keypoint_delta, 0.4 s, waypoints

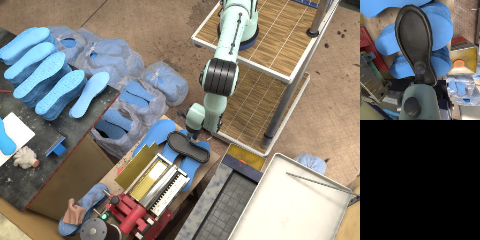R -92 1337 589, -27 95 -15, 58 29 77, 40. Camera 1475, -9 88 46, 100 10 0

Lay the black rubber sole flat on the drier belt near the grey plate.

R497503500499501501501501500
